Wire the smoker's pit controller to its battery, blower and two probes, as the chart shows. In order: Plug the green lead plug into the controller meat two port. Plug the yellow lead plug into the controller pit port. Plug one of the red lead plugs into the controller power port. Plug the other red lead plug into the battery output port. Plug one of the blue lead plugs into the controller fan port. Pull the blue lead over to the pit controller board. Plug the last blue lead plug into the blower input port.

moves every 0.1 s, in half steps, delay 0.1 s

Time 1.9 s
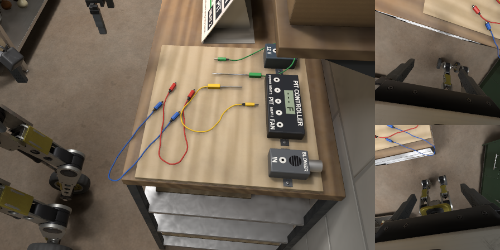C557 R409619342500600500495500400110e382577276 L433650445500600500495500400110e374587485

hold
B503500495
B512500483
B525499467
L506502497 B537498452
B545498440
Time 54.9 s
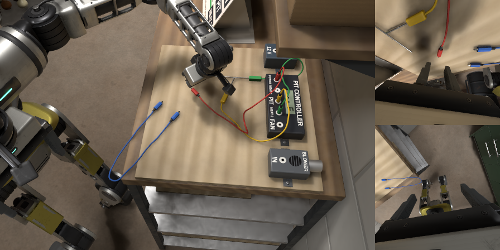C557 R432619301500600500455500411110e381577252 L498682410474588541416500446034e471623445

L502546498500496500500
L502548498500496500500
L500542498
L500532498500498500500
L500520500
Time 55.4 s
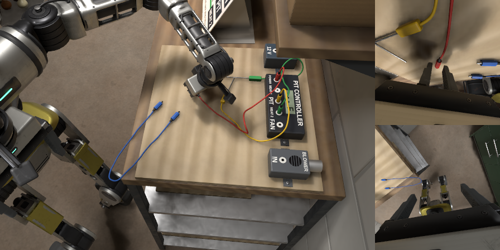C557 R432619301500600500455500411110e381577252 L498693409472587540418500443026e472627444

L500512500
hold
hold
L500504500500500500474
hold
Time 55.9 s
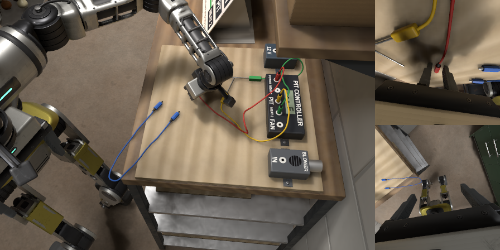C557 R432619301500600500455500411110e381577252 L498695409472587540418500443026e472628443

hold
hold
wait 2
L504478504
L512450509498498494500
L525432515497494478500
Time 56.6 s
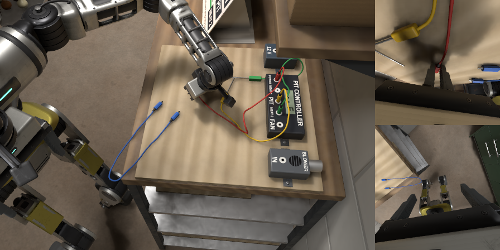C557 R432619301500600500455500411110e381577252 L498694409472587540418500443012e472628443

L535432524496488462500
L546440530493482450500
L556450535489480443500
L564458537487480443500
L570464542483478443500
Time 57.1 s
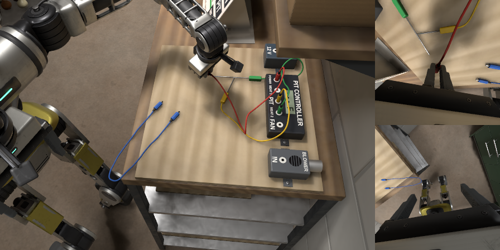C557 R432619301500600500455500411110e381577252 L509677416501594533430524432012e464623455

L576470544479480445500
L578476544477480447500
L578482544473482448500
L580486544471484448500
L582492544467484450500
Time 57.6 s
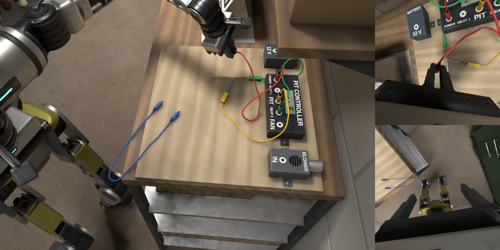C557 R432619301500600500455500411110e381577252 L529670427543588519461537415012e452623466

L582498542463484450500
L580504538460486452500
L576508534460490454500
L573514530460492458500
L569520526464494464500
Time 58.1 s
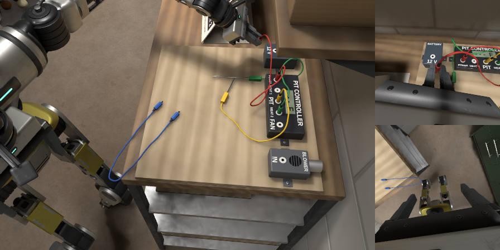C557 R432619301500600500455500411110e381577252 L550669438577564501487517402012e444624470

L559526517475498477500
L548528509487500489500
L530520504
L514512501
hold
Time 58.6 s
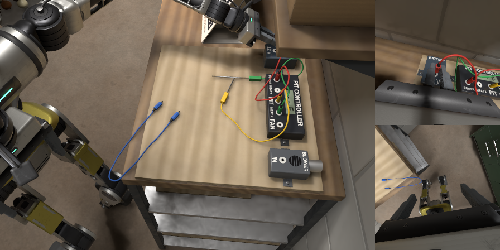C557 R433619301500600500455500411110e381577252 L564674442587548491490500400012e450626467

L502502500
hold
hold
L500506498
L500514496
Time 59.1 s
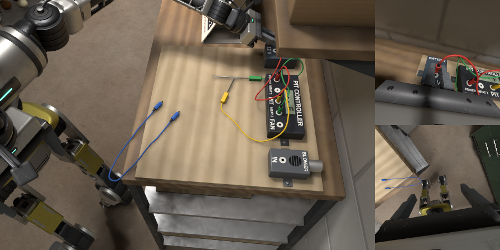C557 R432619301500600500455500411110e381577252 L565675442587548492491500400012e451627466

L500514498
L500512500
L500512500
L500514500
hold
